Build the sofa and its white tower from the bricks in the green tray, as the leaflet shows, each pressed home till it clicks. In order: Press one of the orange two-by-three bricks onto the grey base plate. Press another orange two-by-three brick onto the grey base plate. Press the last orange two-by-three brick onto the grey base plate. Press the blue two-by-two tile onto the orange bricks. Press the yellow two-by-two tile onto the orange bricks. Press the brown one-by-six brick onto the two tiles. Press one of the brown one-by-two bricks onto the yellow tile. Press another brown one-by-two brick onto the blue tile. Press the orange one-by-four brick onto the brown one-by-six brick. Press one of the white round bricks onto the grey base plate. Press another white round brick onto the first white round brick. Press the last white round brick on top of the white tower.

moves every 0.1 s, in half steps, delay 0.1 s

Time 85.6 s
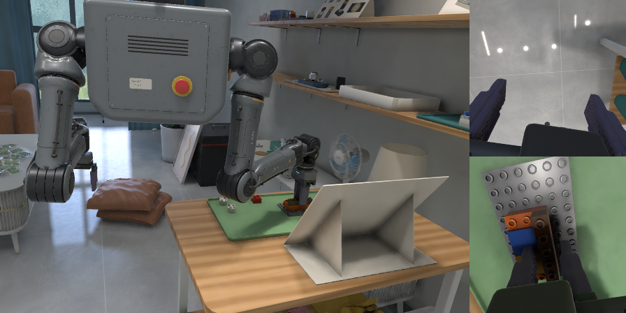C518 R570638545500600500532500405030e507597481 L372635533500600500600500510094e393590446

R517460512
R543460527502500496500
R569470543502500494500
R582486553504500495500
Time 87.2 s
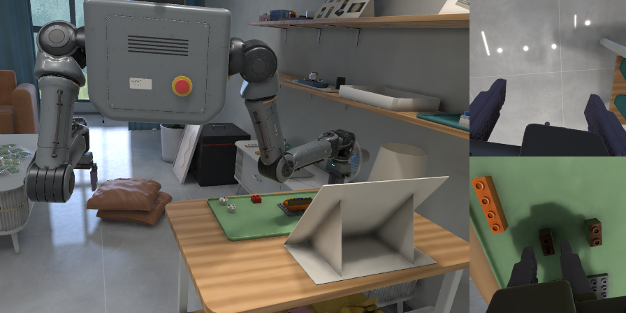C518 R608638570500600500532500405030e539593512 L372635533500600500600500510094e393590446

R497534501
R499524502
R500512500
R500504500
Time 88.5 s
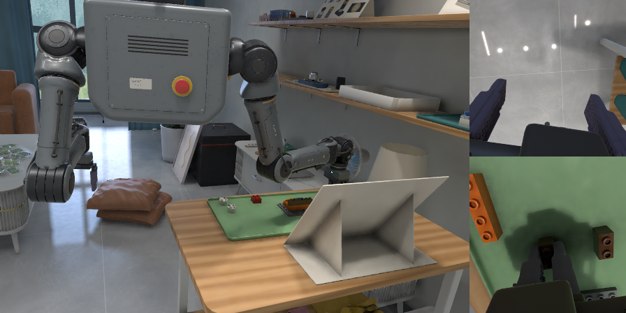C518 R607645570500600500534500406015e537593513 L372635533500600500600500510094e393590446

R496486498500504500500
R491474496500510500500
R474468489500528500500
R458466482500548500500
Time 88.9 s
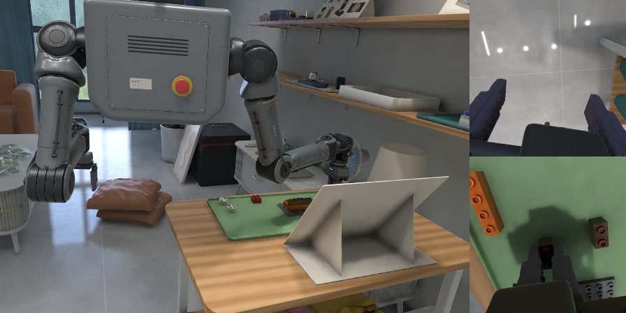C518 R606640569500600500528500404015e537593512 L372635533500600500600500510094e393590446

R441468475500556500500
R435470470497556501500
R430474470499556502500
R432478471500556500500
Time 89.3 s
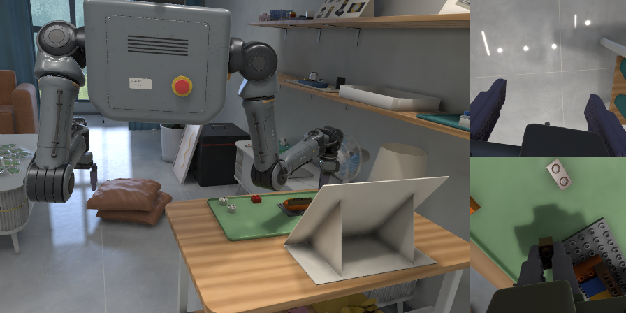C518 R593633563501600500486500401015e533596502 L372635533500600500600500510094e393590446

R428480469500558500500
R428482469503558499500
R428486469503556497500
R428488469503556497500
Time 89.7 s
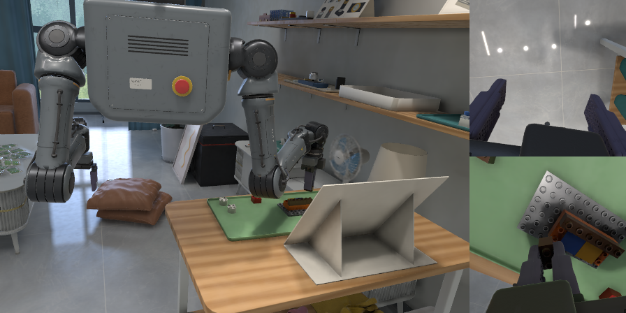C518 R577629557502600501444502417015e529597487 L372635533500600500600500510094e393590446

R430492470504558500500
R436498472504558502500
R449508478500558504500
R461514483497552507500
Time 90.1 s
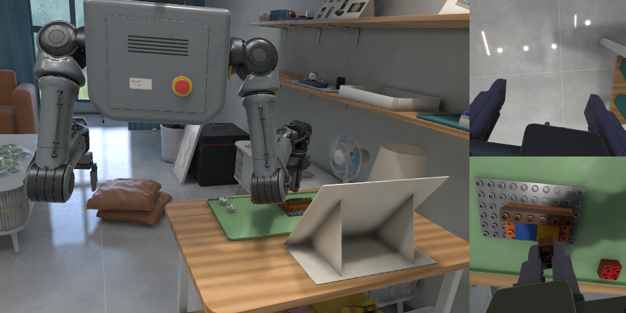C518 R562628550504600503414504449015e529594472 L372635532500600500600500510094e393590446

R477518492497534507500
R493518497
R498510499499502502500
R500502500
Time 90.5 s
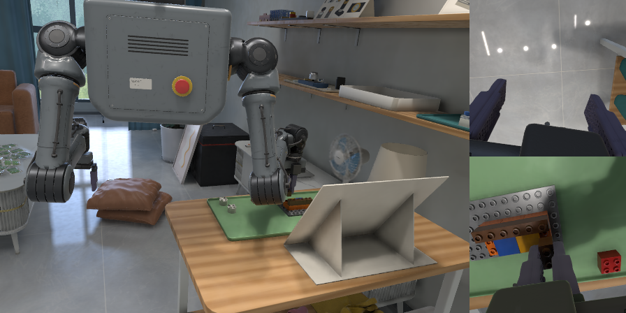C518 R558631548500600500405500468015e528594469 L372635533500600500600500510094e393590446

hold
hold
R502512501
R503524499
R503524499
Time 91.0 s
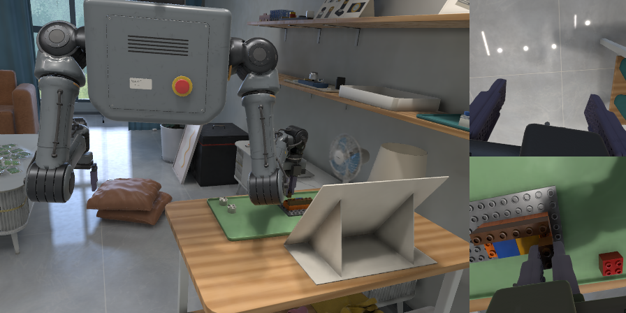C518 R558634548500600500405500468015e526594470 L372635533500600500600500510094e393590446

R504520500
R504514500
R500510500
R498512499
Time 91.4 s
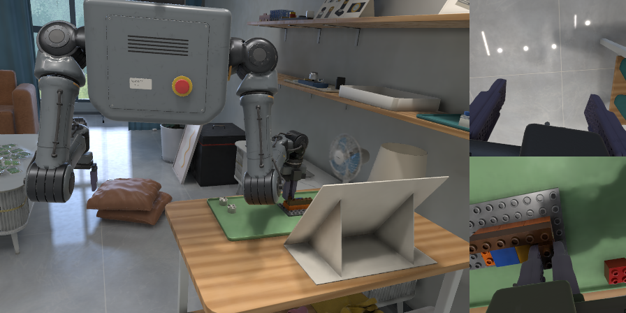C518 R559637548500600500405500468015e524595470 L372635533500600500600500510094e393590446

R499518497
R499522497
R499524497
R499524497
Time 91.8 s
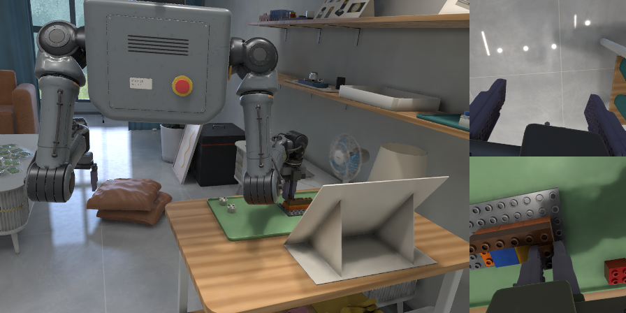C518 R559637548500600501405500468015e523595470 L372635533500600500600500510094e393590446

hold
R499516497
R501510498
hold
hold
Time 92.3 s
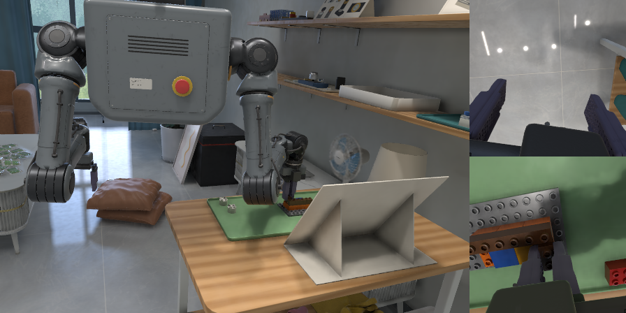C518 R558638548500600501405500468015e523595470 L372635533500600500600500510094e393591446

hold
R500502500
R500496500
hold
hold
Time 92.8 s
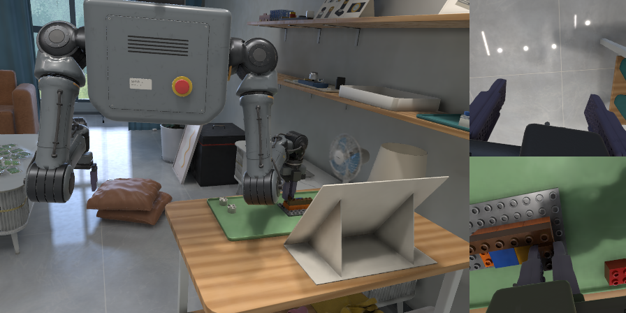C518 R558637548500600500405500468015e524595471 L372635533500600500600500510094e393591446

R498506499
R498510499
R500512500
R498516499
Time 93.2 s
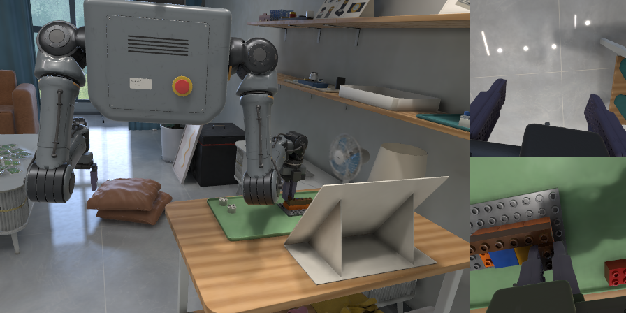C518 R558638548500600501405500468015e523595470 L372635533500600500600500510094e393590446

R498520499
hold
R499516497
R498514499
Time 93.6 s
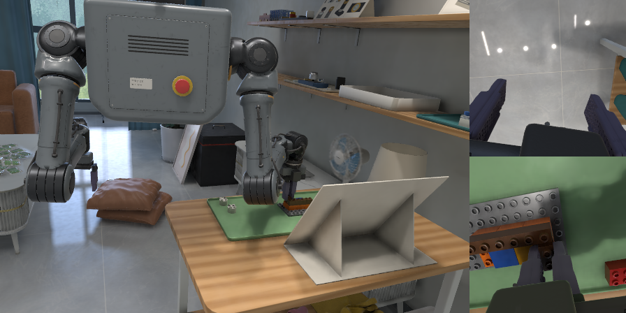C518 R558638548500600501405500468015e523595470 L372635533500600500600500510094e393590446

R500512500
hold
hold
R500502500
R500492500
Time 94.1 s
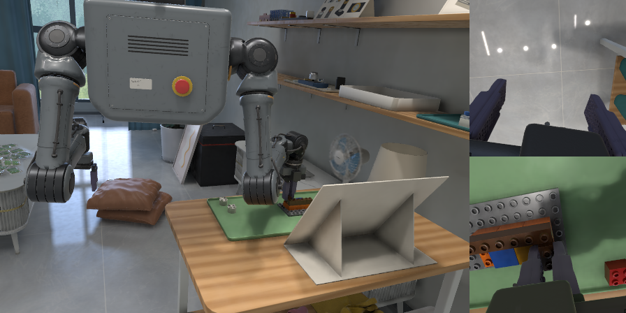C518 R558638548500600501405500468015e523595471 L372635533500600500600500510094e393590446

R498490499
hold
R498502499
R500506500
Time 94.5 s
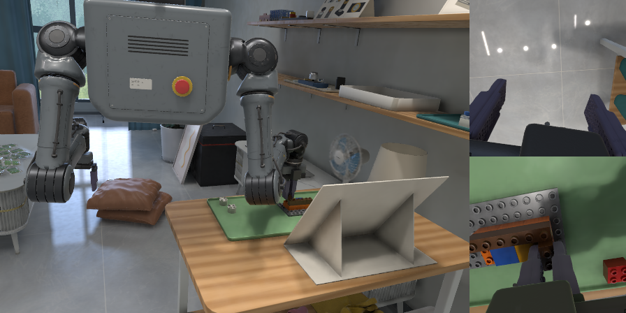C518 R558636548500600500405500468015e524595470 L372635533500600500600500510094e393591446

R500508500
R502506501
R502504501
R500502500
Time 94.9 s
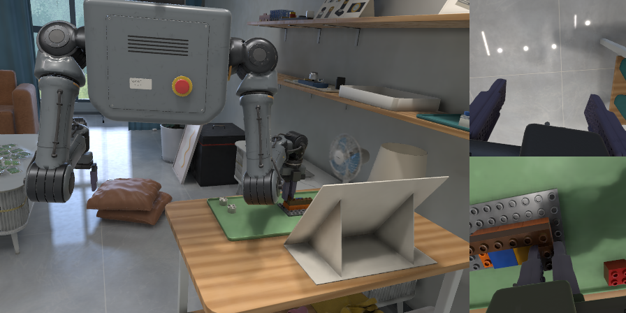C518 R558638548500600500405500468015e523595471 L372635533500600500600500510094e393590446

hold
hold
R500504500
R500506500
R500508500
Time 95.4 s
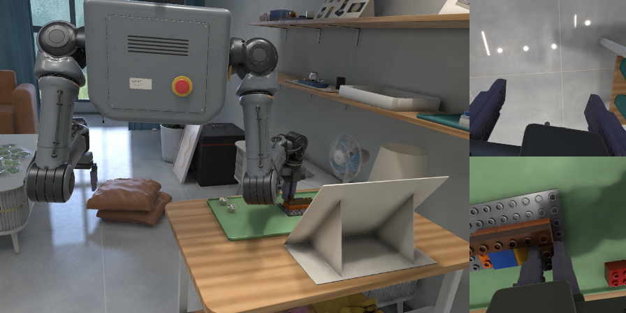C518 R558638548500600500405500468015e523595471 L372635533500600500600500510094e393590446

R500512500
R498514499
R498514499
hold
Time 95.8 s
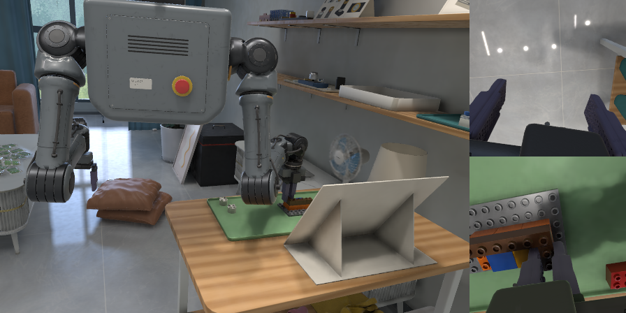C518 R558639548500600501405500468015e522595471 L372635533500600500600500510094e393590446

hold
R498508499
R498502499
hold
R500500500
hold
hold
R500500500500500500513
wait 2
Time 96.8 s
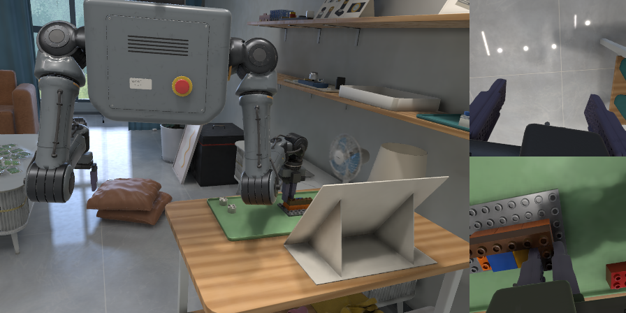C518 R558639548500600501405500468015e522595471 L372635533500600500600500510094e393590446

hold
hold
hold
R500488500
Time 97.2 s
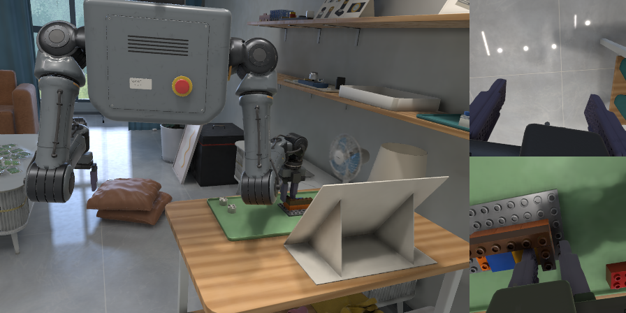C518 R558639548500600501405500468028e522595471 L372635533500600500600500510094e393590446

R500468500
R504464500
R514476504
R520492509
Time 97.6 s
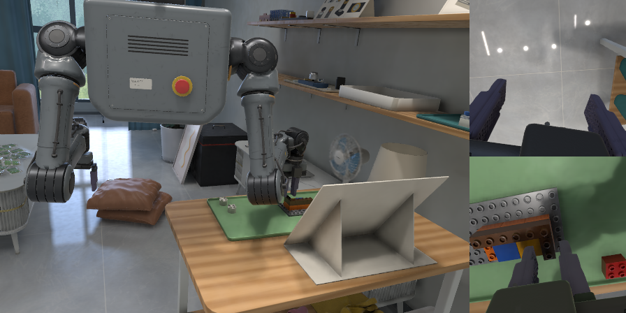C518 R559633548500600500405500468028e526594470 L372635533500600500600500510094e393590446

R520504509
R515510505
R506510501
R500510500
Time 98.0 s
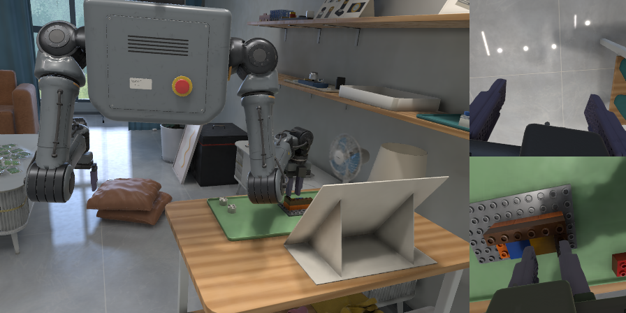C518 R563634550500600501405500468028e526595473 L372635533500600500600500510094e393590446

R498510499
R500510500
R498514499
R498516499
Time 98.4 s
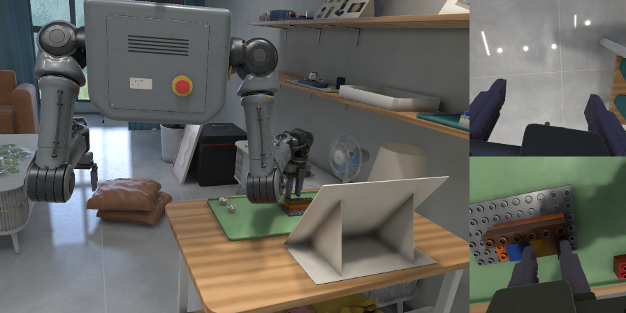C518 R563635550499600500405499468028e526595473 L372635533500600500600500510094e393590446

hold
R498512499
R500506500
R500502500
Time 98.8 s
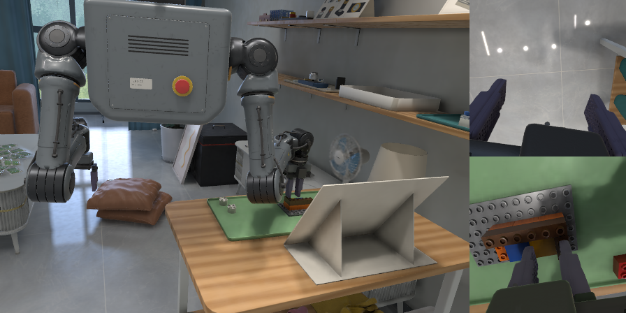C518 R563635550499600500405499468028e526595474 L372635533500600500600500510094e393590446

hold
hold
R504490502501498498500
R510478502500492500500
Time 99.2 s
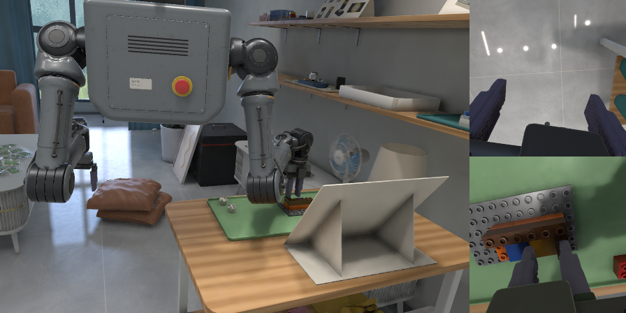C518 R563634550500600500405500468028e527595473 L372635533500600500600500510094e393591446

R529476504501474498503
R546482505502454496500
R559490506500446496500
R567498507499446497500
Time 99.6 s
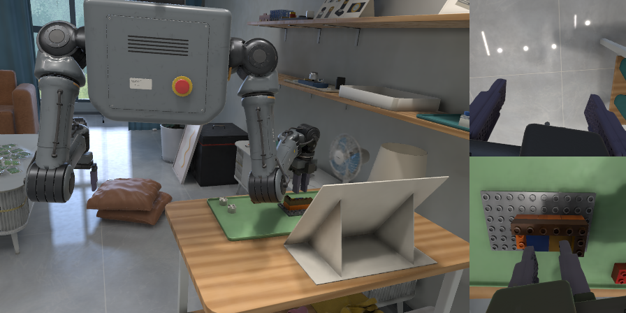C518 R571630550501600501416501445029e528595476 L372635533500600500600500510094e393590446

R573502508499446502500
R573506508498446504500
R573508508497446501500
R571510507498446499500
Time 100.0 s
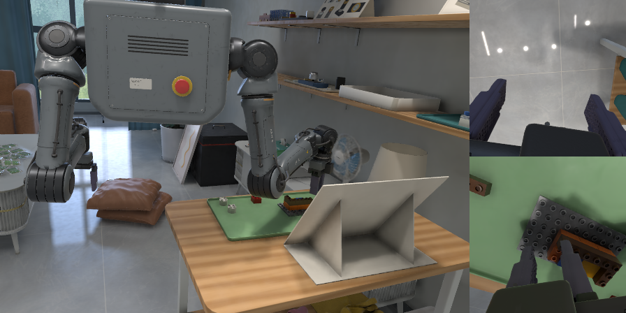C518 R587631552499600500446500416031e529597487 L372635533500600500600500510094e393590446

R571510507500446500500
R570512509501446498500
R565512506501446498500
R559514506501446498500
